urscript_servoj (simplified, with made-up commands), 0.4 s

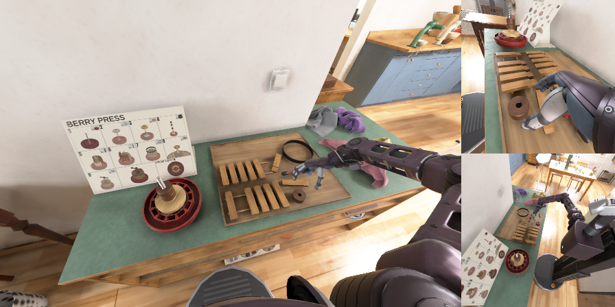R joints 89 76 -121 75 151 -65 -66, 387 -359 876, -37 34 -87, 68 74 0, 68, tips 12 -1 105, 20 79 106, 6 79 106, -9 34 55, -18 33 50. Torso joints 661. Base. Camera 128 -18 1382, 67 -13 -74, -19 -98 0
servoj([1.5469, 1.3228, -2.1059, 1.3120, 2.6363, -1.1366, -1.1530])
rq_move(41)
set_thumb([0.012, -0.001, 0.105])
set_index([0.020, 0.079, 0.106])
set_middle([0.006, 0.079, 0.106])
set_ring([-0.009, 0.034, 0.055])
set_little([-0.018, 0.033, 0.050])
set_torso([0.661])
set_base([0.000, 0.000, 0.0000])

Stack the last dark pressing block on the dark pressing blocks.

servoj([1.4153, 1.3528, -2.0075, 1.3996, 2.5932, -1.0514, -1.1438])
rq_move(42)
set_middle([0.005, 0.079, 0.106])
set_torso([0.664])
